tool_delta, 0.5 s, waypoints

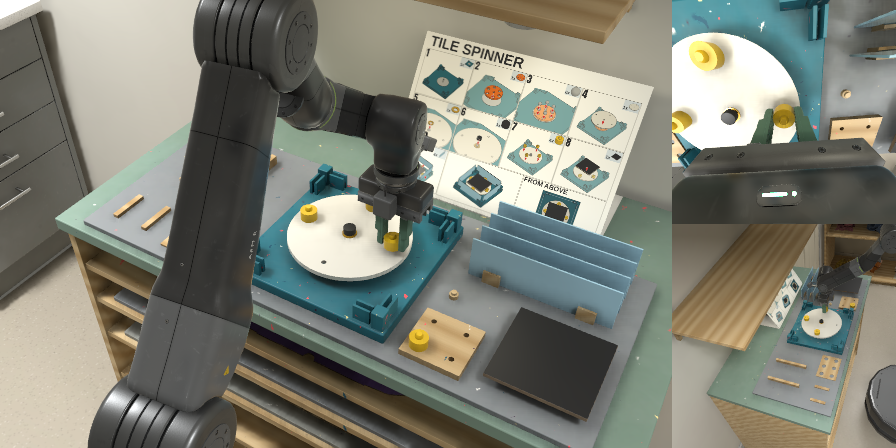R 84 801 902, 0 100 0, 85 0 -53, 29. Base. Camera 888, -1 65 76, 100 1 0

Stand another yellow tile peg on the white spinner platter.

R499500506500500500491 B500500500
